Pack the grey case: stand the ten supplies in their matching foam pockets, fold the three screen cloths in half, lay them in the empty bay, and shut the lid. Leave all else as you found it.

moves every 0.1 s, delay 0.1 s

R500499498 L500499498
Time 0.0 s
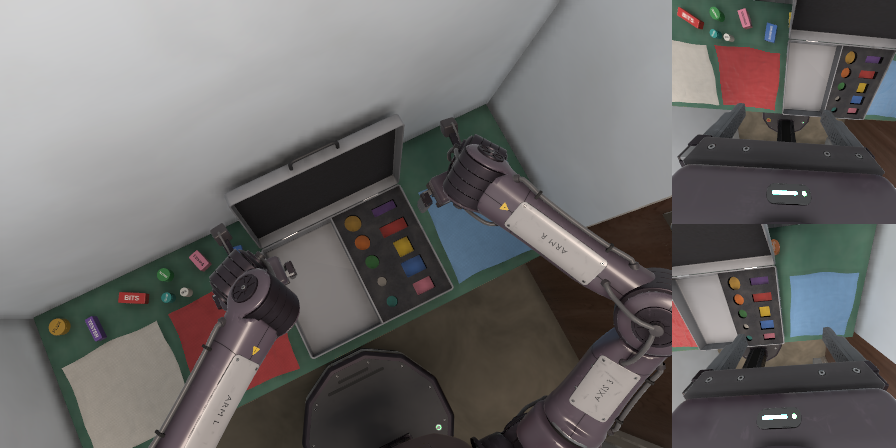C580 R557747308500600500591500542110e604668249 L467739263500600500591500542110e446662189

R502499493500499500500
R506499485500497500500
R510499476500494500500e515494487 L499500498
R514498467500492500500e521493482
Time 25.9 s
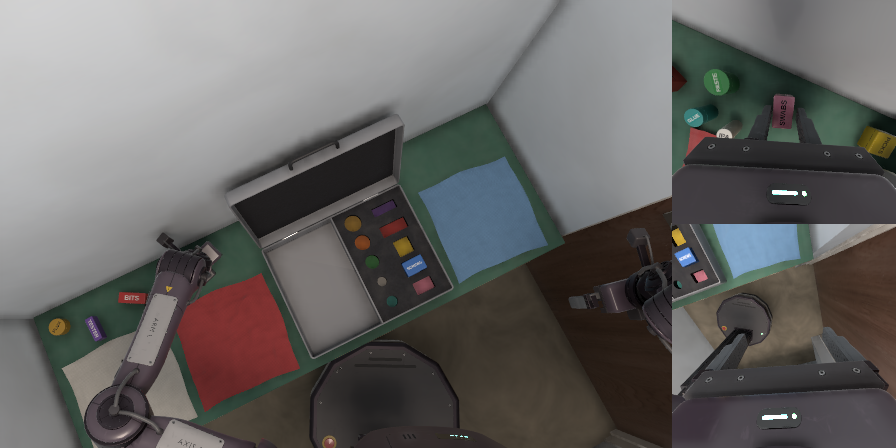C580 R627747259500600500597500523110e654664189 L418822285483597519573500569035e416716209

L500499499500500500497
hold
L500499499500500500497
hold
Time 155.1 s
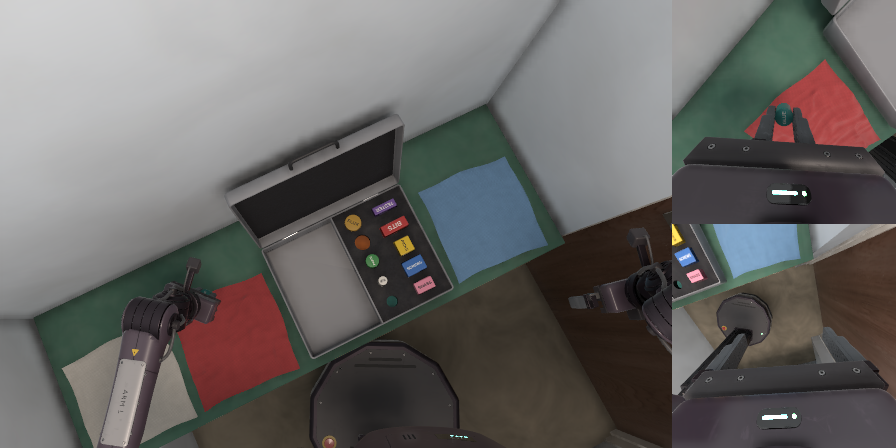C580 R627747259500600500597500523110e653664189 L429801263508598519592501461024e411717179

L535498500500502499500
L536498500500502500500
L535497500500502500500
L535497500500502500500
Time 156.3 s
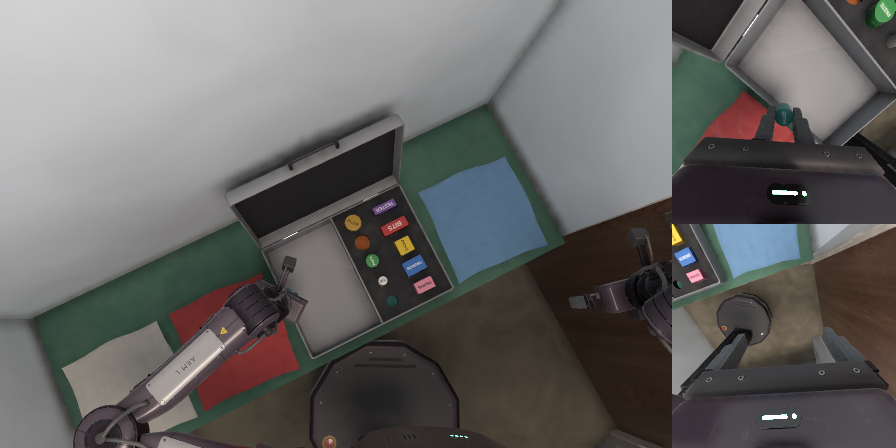C580 R627747259500600500597500523110e653664189 L476799263509598518589500454024e414714205

L535498497
L535497497500501500500
L535497497500502499500
L535498497
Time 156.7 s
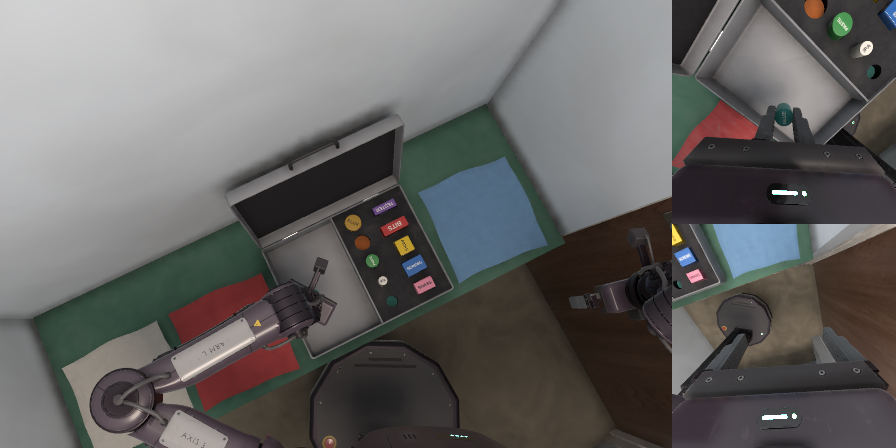C580 R627747259500600500597500523110e653664189 L491798262509598518588500452024e420712219

L534498497500501500500
L534497497500501500500e528494534
L535497497500502500500
L535497497
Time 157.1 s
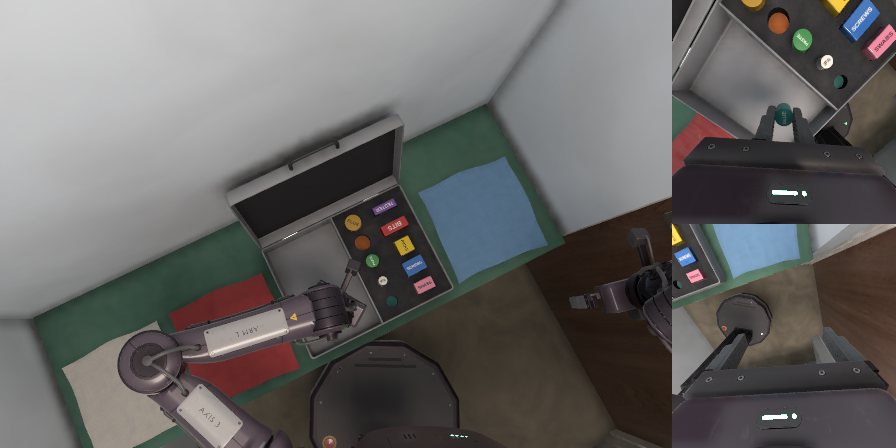C580 R627747259500600500597500523110e653664188 L507797261510598518587500450024e431711233

L534498497500501499500
L534498497501501499500
L534499497
L533502497500502500500e533499520
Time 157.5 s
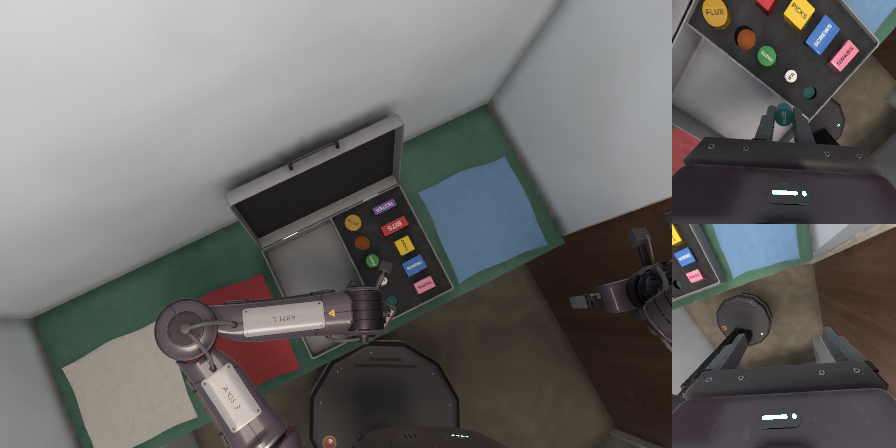C580 R627747259500600500597500523110e653664188 L522796260511598518586500449024e444710245

L530507497e532501517
L519515498
L508521498
L501520499
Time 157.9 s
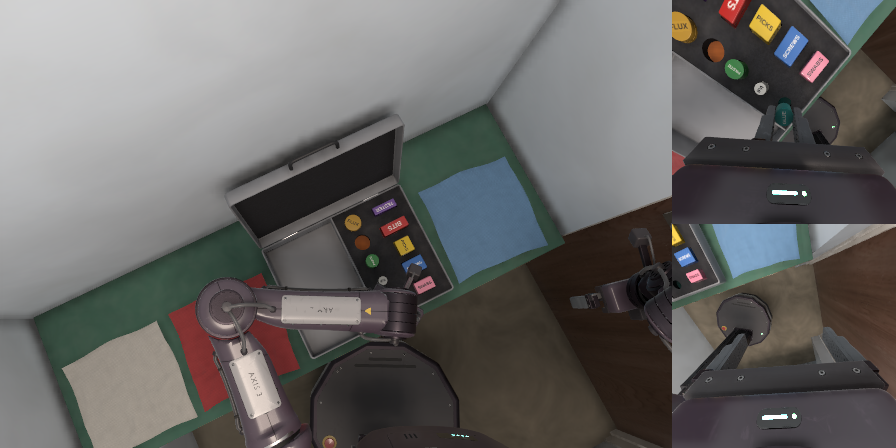C580 R627747259500600500597500523110e653664188 L535800259511598517585500447024e457711252

L498515499
L499510499
L499506499
L500503499
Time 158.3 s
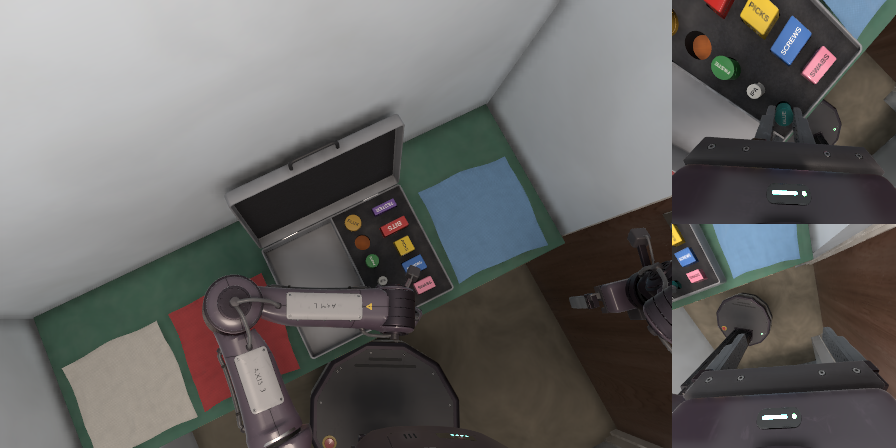C580 R627747259500600500597500523110e653664188 L535808259511598517585500447024e458716253

L499502499
L499502499
L499502499
hold
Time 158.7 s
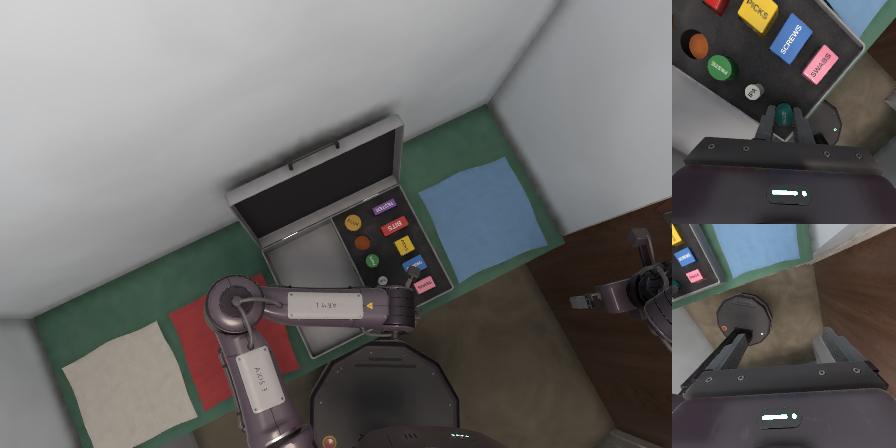C580 R627747259500600500597500523110e653664188 L535809259511598517585500447024e458717253

hold
hold
hold
hold
L499500499
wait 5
L498500499
hold
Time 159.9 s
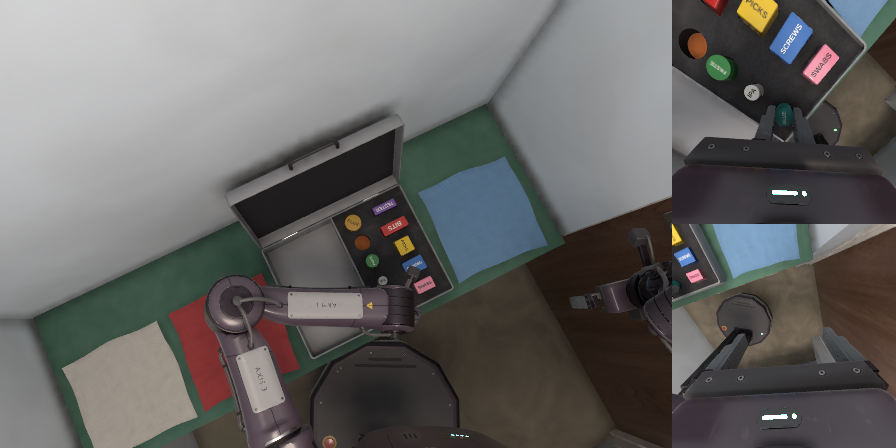C580 R627747259500600500597500523110e653664188 L535810259511598517585500447024e458717253

hold
hold
L498499499
L498500498
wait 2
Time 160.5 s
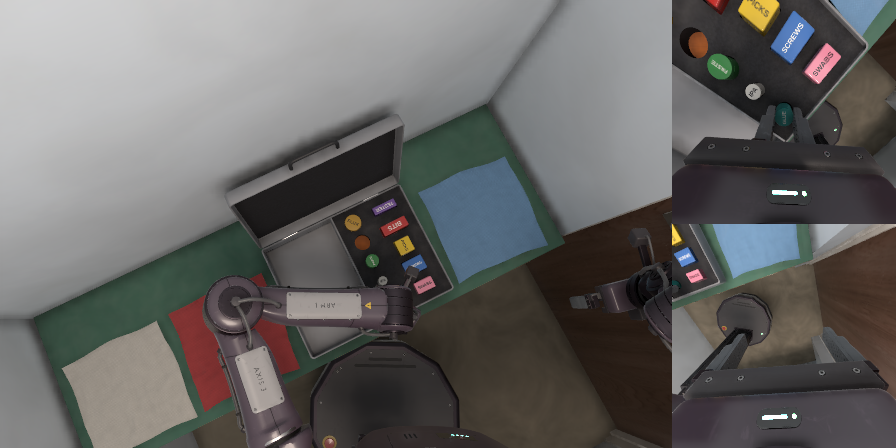C580 R627747259500600500597500523110e653664188 L535810259511598517585500447024e458717253

L499500499
hold
L499501499
hold
L499501499
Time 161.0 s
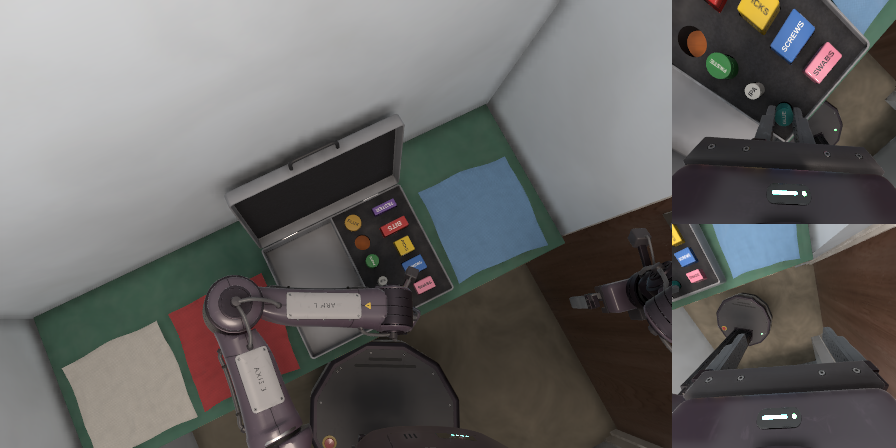C580 R627747259500600500597500523110e653664188 L535810259511598517585500447024e458718253

L499501499
L499502499
L499503499
L499503499
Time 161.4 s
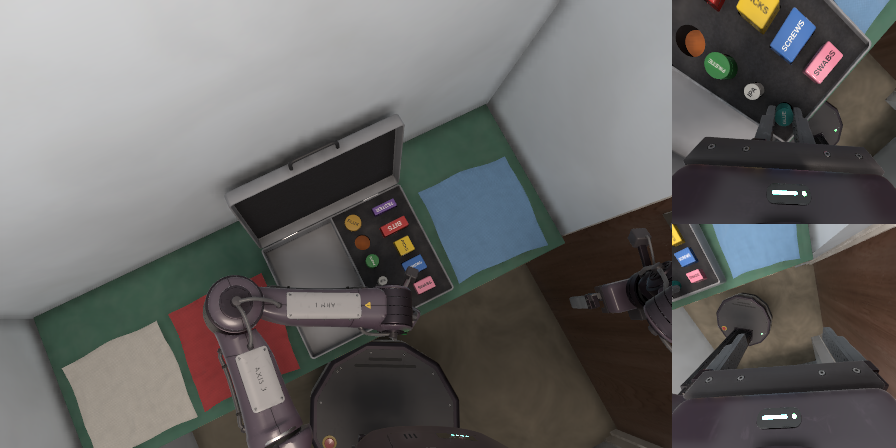C580 R627747259500600500597500523110e653664188 L535811259511598517585500447024e458718253

L499504499
L499504499
L499503499
L499502499
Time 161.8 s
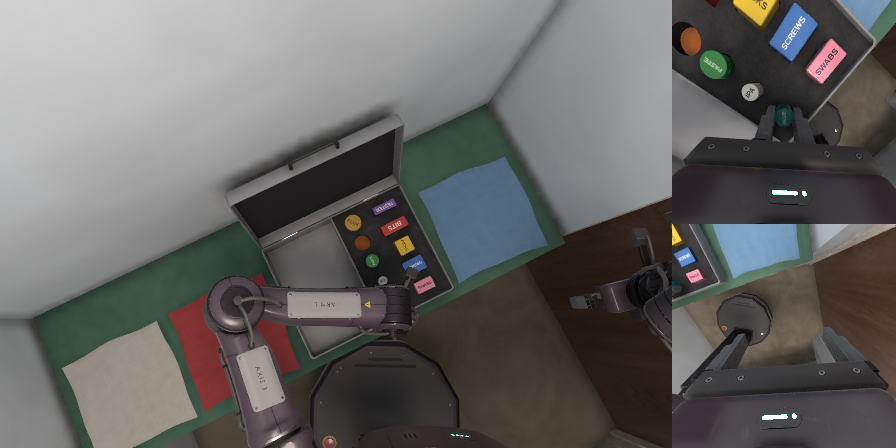C580 R627747259500600500597500523110e653664188 L535813259511598517585500447024e458719253

L499502499
hold
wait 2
L499499499500500500510
L499499499500500500509
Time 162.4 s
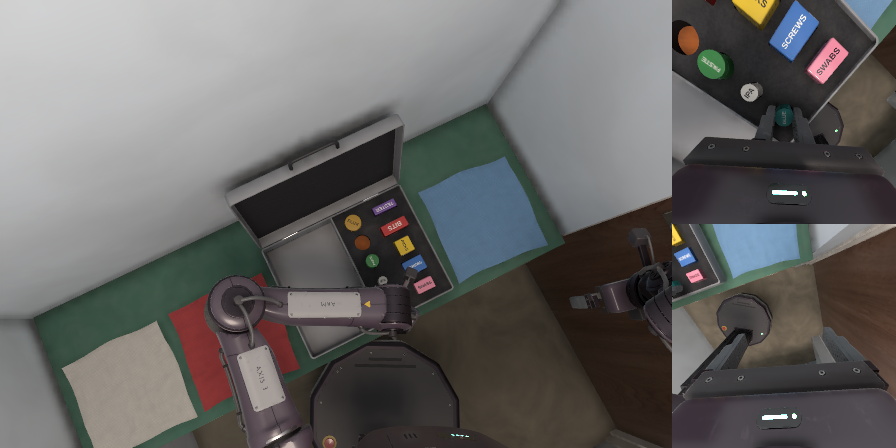C580 R627747259500600500597500523110e653664188 L535814259511598517585500447024e458720253

hold
hold
hold
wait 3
R499497499 L499498499e501494501
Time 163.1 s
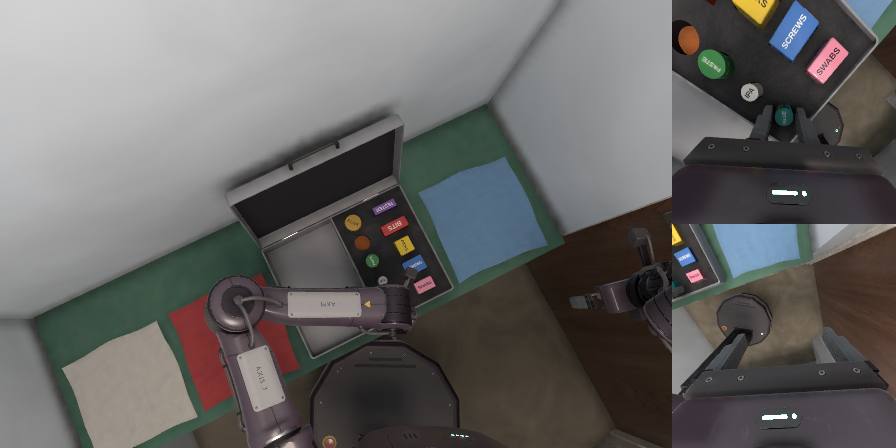C580 R627747259500600500597500523110e653664188 L535814259511598517585500447033e458720253

R499491499e499491503 L499492499e501489501
R499483498e499484503 L499483499e500484500
R499476498e498478502 L499477499e499480500
R498473498e497476502 L499473499e499477500
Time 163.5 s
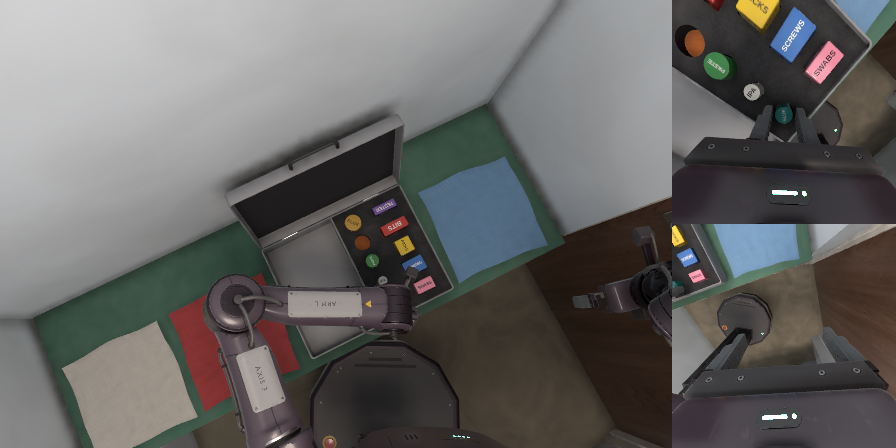C580 R627743259500600500597500523110e653661188 L535810259511598517585500447033e458715253

R499475499e498477502 L499476499e500478500
R499478499e499479503 L499479499e500480500
R499481499e499480503 L500481499e500481500
R499482499e499481503 L500482499e500482500
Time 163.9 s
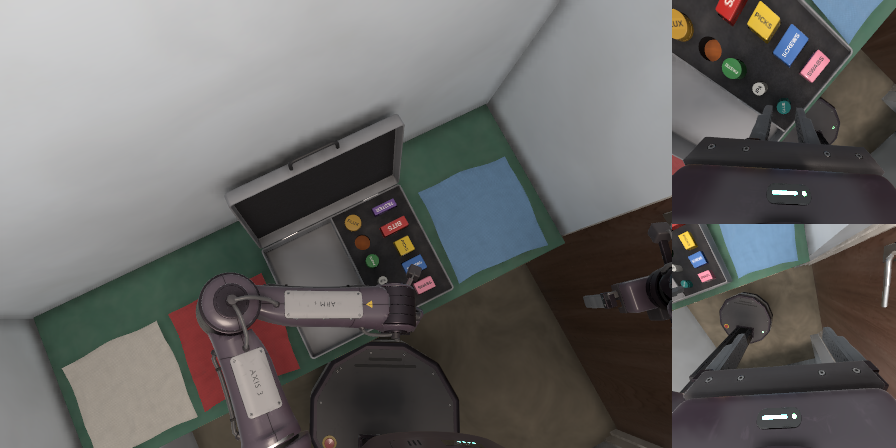C580 R627732259500600500597500523110e653651188 L535799259511598517585500447033e458706253

R499486498e501482504 L499486499e501484500
hold
hold
hold
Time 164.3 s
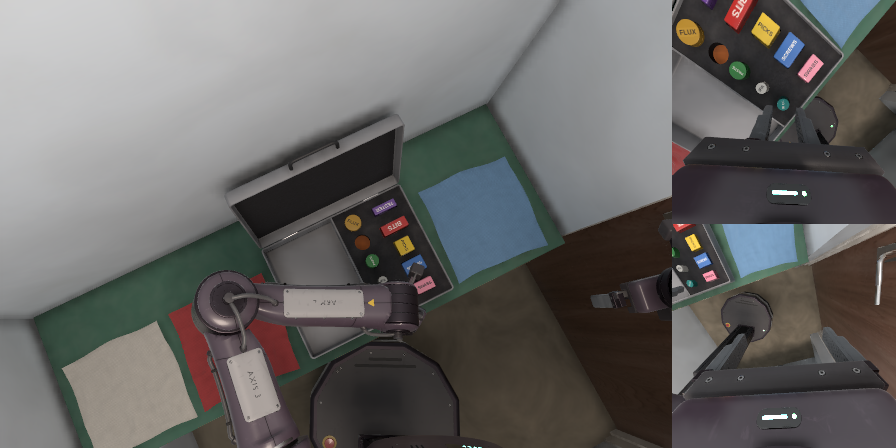C580 R627727259500600500597500523110e653644188 L535794259511598518585500447033e459699253

hold
hold
B500500501
B500500506
